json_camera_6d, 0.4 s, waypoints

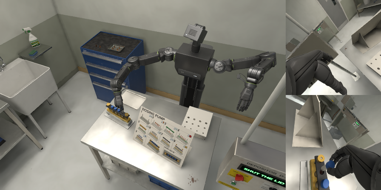R -166 103 1458, 6 69 72, 15 71 -69, 16, tips 12 25 104, 20 55 105, 5 53 105, -9 36 47, -18 35 43. L 603 54 1144, 5 69 72, 50 -65 58, 81, tips 13 10 103, 18 -89 104, 3 -90 105, -11 -90 102, -24 -88 86. Base. Camera 2197, -5 -69 -72
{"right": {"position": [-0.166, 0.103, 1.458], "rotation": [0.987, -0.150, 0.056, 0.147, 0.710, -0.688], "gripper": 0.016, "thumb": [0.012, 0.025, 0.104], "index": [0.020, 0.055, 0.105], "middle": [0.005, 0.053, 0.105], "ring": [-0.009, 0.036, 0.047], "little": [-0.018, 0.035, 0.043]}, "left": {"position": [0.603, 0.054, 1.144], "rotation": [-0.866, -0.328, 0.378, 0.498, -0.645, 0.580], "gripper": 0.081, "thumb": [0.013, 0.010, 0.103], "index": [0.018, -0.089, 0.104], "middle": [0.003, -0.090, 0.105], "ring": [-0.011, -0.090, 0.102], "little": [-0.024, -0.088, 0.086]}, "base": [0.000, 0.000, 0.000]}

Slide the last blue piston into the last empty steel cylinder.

{"right": {"position": [-0.173, 0.109, 1.465], "rotation": [0.989, -0.141, 0.048, 0.135, 0.713, -0.688], "gripper": 0.001, "thumb": [0.013, 0.041, 0.099], "index": [0.018, 0.046, 0.102], "middle": [0.005, 0.044, 0.101], "ring": [-0.009, 0.036, 0.047], "little": [-0.018, 0.035, 0.043]}, "left": {"position": [0.603, 0.054, 1.144], "rotation": [-0.866, -0.328, 0.378, 0.498, -0.645, 0.580], "gripper": 0.081, "thumb": [0.013, 0.010, 0.103], "index": [0.018, -0.089, 0.104], "middle": [0.003, -0.090, 0.105], "ring": [-0.011, -0.090, 0.102], "little": [-0.024, -0.088, 0.086]}, "base": [0.000, 0.000, 0.000]}
